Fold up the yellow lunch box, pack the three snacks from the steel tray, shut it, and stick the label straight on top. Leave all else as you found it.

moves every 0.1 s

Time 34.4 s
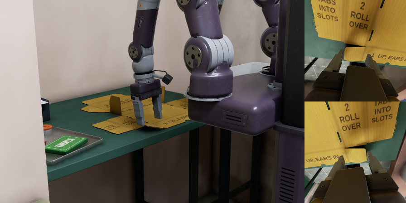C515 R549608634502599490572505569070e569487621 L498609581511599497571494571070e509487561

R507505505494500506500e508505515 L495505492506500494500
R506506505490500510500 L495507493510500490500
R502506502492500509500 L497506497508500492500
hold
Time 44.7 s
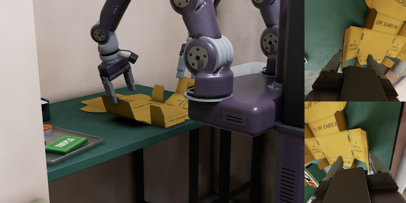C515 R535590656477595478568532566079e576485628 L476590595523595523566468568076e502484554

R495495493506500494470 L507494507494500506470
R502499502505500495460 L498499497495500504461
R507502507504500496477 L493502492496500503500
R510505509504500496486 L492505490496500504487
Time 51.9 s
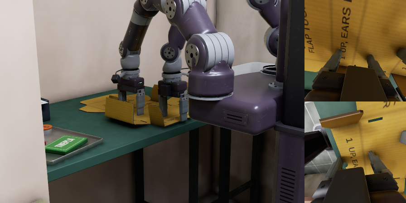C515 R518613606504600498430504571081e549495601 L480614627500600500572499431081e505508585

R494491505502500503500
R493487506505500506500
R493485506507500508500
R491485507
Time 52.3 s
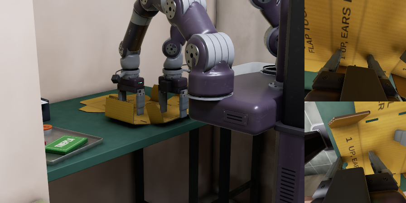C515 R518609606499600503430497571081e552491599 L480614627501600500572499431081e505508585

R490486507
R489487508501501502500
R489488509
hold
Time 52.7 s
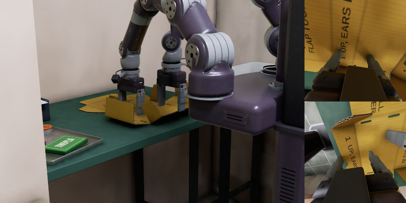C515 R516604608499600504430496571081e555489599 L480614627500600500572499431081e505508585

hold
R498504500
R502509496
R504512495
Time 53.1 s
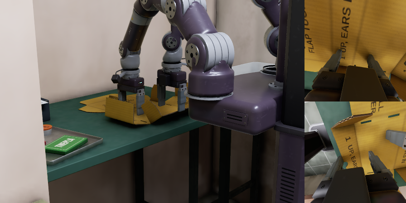C515 R516605607498600504430496571080e554489599 L480614627500600500572499431081e505508585

R504512495
R504509495
R505505494501500501500
R509506492503500502500
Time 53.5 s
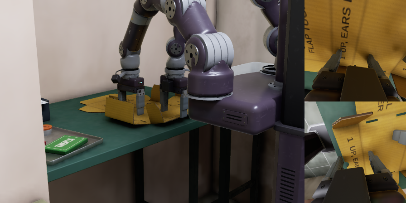C515 R518609605496600505430494571080e554491597 L480614627501600500572499431081e505508585

R511508490504501504500
R508505492
hold
hold
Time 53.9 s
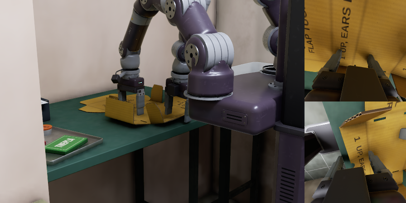C515 R521611602493599509431489571080e555491594 L480614627501600500572499431081e505508585

R500500501500500500466
hold
hold
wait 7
R500501501
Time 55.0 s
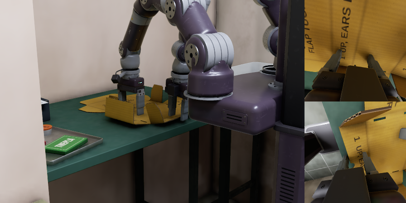C515 R521612602493599509431489571046e555491594 L480614627500600500572499431081e505508585

hold
hold
hold
R497501502500499500500
R495502504
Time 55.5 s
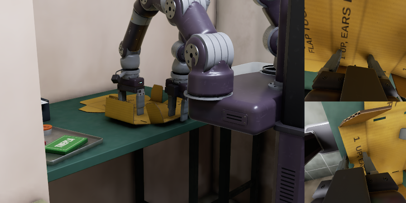C515 R521612602493599509430489571046e554491595 L480614627500600500572499431081e505508585

R495498504
R496493504
R495491504
R495491504499500501500
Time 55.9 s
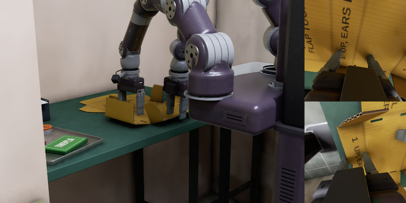C515 R520610603493599508430490571046e555490595 L480614627500600500572499431081e505508585

R494489506497499503500
R492488507496499505500
R491488508495499506500
R490488509494499507500
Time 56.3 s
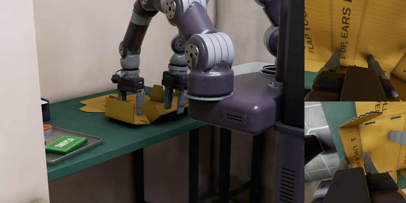C515 R518606605488599502430490570046e557487598 L480614627501600500572499431081e505508585

R490488510493499508500
R490489510492499509486
R492493509493499508500
R492497508494500507481
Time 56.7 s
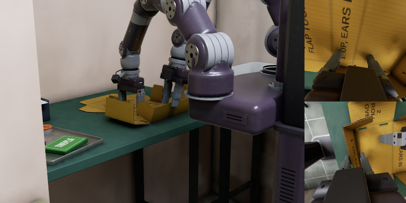C515 R514602609477597491429490570032e563487603 L480614627500600500572499431081e505508585

R493501507495500506500e504505508 Le500507502
R494503506497500505500
hold
R498501502500500501500
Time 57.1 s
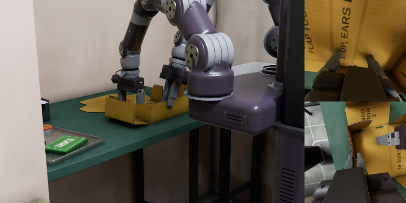C515 R513602610471595486430490571014e564489606 L480614627500600500572499431081e505508585

hold
hold
R500500500497500496495
R501501499493500492500
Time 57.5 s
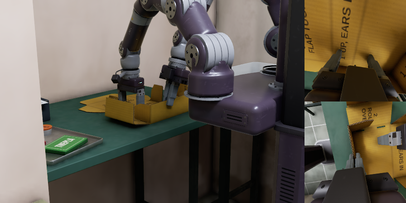C515 R513602610475595482429495570008e563489606 L480614627500600500572499431081e505508585

R500500501495501494497
R499500501
R500500501500501500497
R500501501
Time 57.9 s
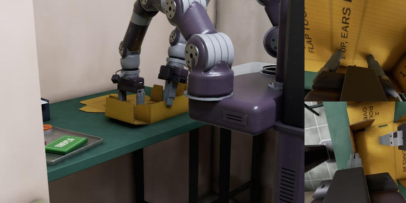C515 R513602610478595479429500571002e561489608 L480614627500600500572499431081e505508585

R500502501
R500504501500501500504
hold
hold
hold
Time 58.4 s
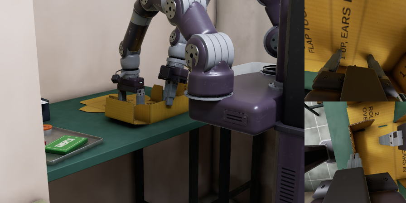C515 R513602610478595479429499571002e561489608 L480614627500600500572499431081e505508585

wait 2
L502501497
L499490500500501500513
R500504500 L487483509
L475481515
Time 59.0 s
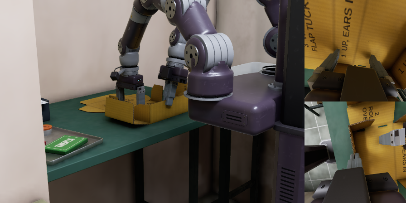C515 R513602610478595479429500571002e561489608 L478611629501600500572499430094e504507584

L473489506
L476495494500499500500
L478498483
L481500478500500501494
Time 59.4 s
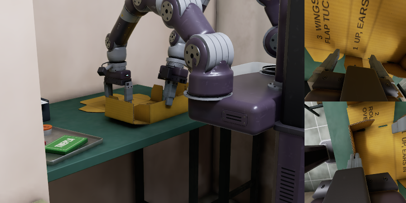C515 R513602610478595479429500571002e561489608 L468608628501600499572499431094e499508582

L491500482
L502499489
R501504500 L509498491
L511497489
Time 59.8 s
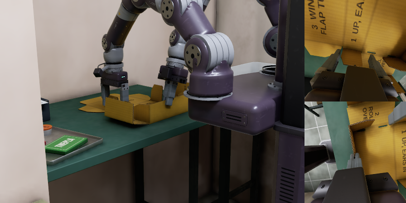C515 R513602610478595479429500571002e561489608 L467608622500600500572500431088e498505579

L510492488
L511490487499500499500
L513489485
L516491484
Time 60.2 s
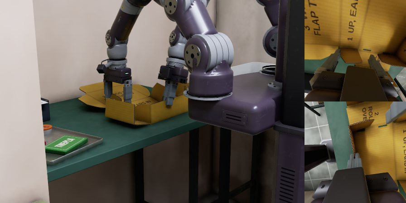C515 R513602610479595478428500570003e561489608 L469603618499600501572502431089e501499575

L518493482
L519495481
R499504501501502500500 L520498480
L521500480
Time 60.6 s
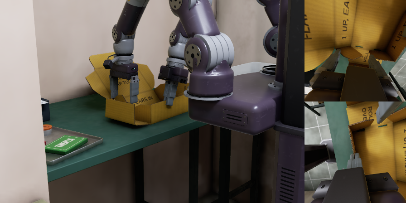C515 R513602610479595478428500570002e561489608 L476598612498600502572503431088e506492571

L521503481
L519506484497500497483
L514510488
L511512492497500497473
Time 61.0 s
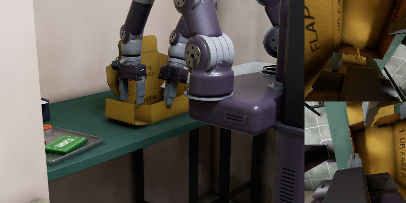C515 R513602610479595478428500570002e561489609 L482599606499600501572502431071e509489568

L506511495
L502511499
hold
L501511499499500499508
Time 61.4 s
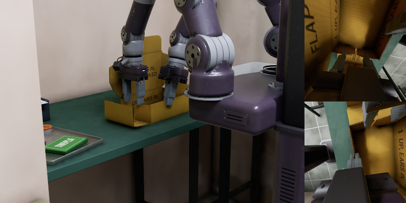C515 R513602610478595478429500570002e561489609 L484599605500600500572500431053e509489568

L501510499
L501510499
hold
hold
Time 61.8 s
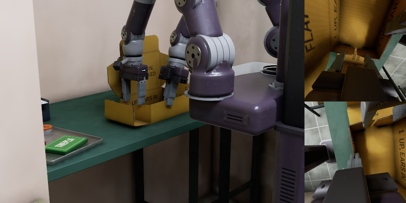C515 R513602610478595478429500570002e561489609 L484599605499600500572501431060e509489568

hold
hold
hold
R501502501501500499517
R502498502501500499530
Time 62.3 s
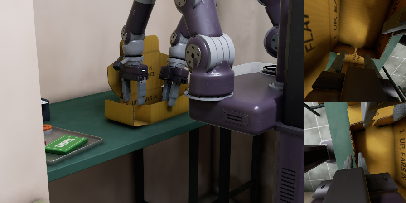C515 R514603610478595478429500570032e561490609 L484599605499600500572500431060e509489568

R503479504500503498500
R504462508499508497511
R507468519497518495500
R511483530494528493511
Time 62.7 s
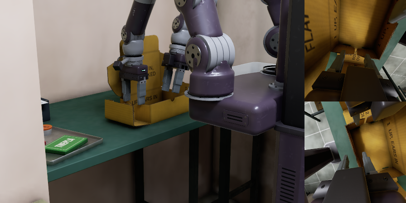C515 R516591616478595479443505582054e568482608 L484599605500600500572500431060e509489568

R513492535492534492500
R514494536492535491511
R514494536492535491500
R514494535492534491511
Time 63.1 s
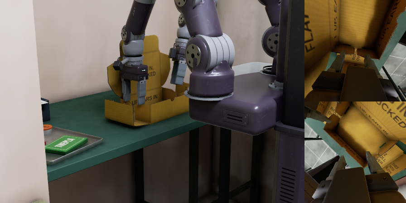C515 R523588631478595478492521598076e572481615 L484599605500600500572500431060e509489568

R514494535493534491500
R514494536493535491511
R513494536493535492500
R513497536492534492506
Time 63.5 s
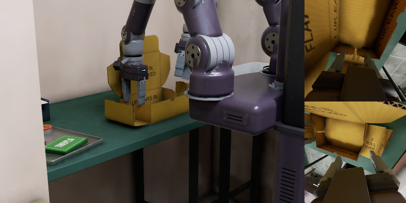C515 R530585645478595478543529585094e575481621 L484599605500600500572500431060e509489568

R511510533491529494500
R507525528491523497500
R501540518493513500500
R497546509496505502500
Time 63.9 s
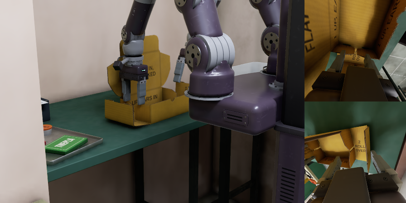C515 R532597655474593473565537567093e574489633 L484599605499600500572500431060e509489568

R497531503499501502500
R499512501
hold
R499500500500500500500
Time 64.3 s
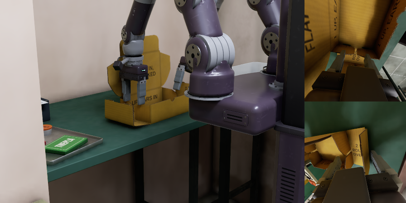C515 R532603655473592473565538566093e572494637 L484599605499600500572500431060e509489568

hold
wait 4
R498501500
hold
R498500500
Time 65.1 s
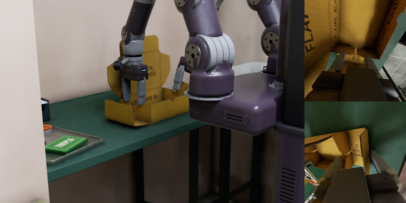C515 R532603655473592473565538566093e572494637 L484599605500600500572500431060e509489568

hold
hold
R510510490499500501500
R518519480497500503500
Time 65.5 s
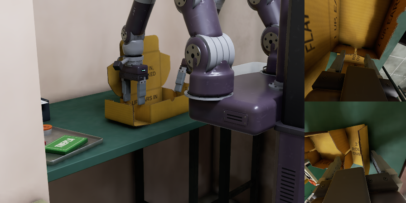C515 R533604654473592472564539566093e572494637 L484599605500600500572500431060e509489568

R512517484
R502509492
R496502495
R495496496
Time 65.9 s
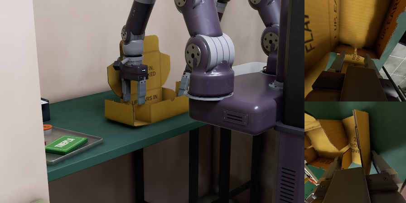C515 R536609648470591470563542565093e572496637 L484599605500600500572500431060e509489568

R496491497
R496489497
R494487495
R492484493
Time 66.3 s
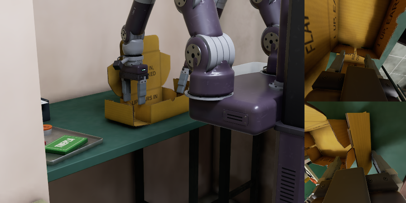C515 R535603647471591471564541565094e573492635 L484599605501600498572498431061e509489568

R490483490
R488484488
R485485485
R485486485498500501500
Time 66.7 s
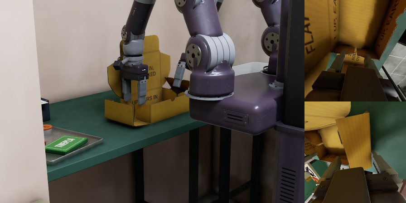C515 R530597642471591471564541565094e573488629 L484599606500600499572499430060e509489568

R486488486495500504500
R487490489492500508500
R492497495492500508500
R497503500493500506500
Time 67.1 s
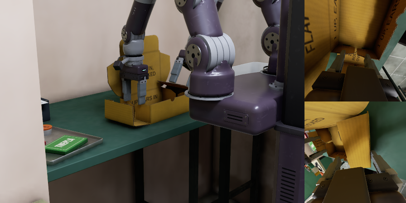C515 R527594639463585463560552561094e573488629 L484599606500600500572500430060e509489568

R499504501496500504500
hold
hold
R498500500500500500463 L499511498499500499500
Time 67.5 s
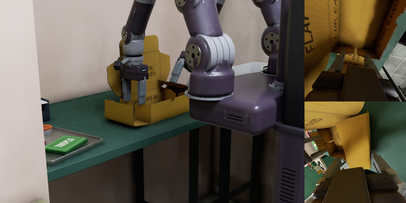C515 R527594639461583461558555560094e574489631 L484599606500600500572500430060e509489568

hold
hold
hold
R499501500
R499502500501500498500
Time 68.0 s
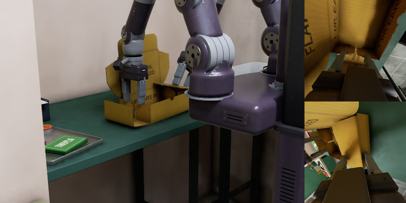C515 R527595639461583461558555560057e574489631 L484599605500600500572500430060e509489568

R499503500503500497500
R498505499505500495500
R498507499506500494496
R499508499507500493500
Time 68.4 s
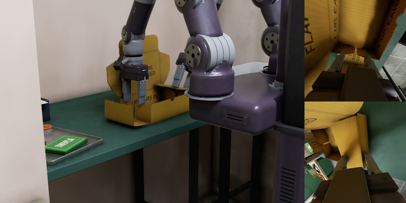C515 R527597639467588467562547563053e572488629 L484599606500600500572500430060e509489568

R499508500508500492500
R500508501508500492500
R501509501508500492493
R502509502508500491500
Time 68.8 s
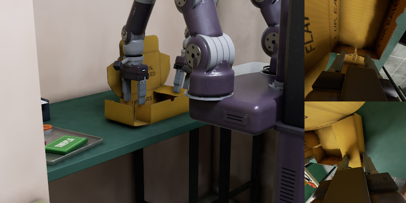C515 R528600640477595477566532568046e569488626 L484599606500600500572500430060e509489568

R501508502508500491493
R501505502508500492500
R501502502508500493493
R502501503508500493500
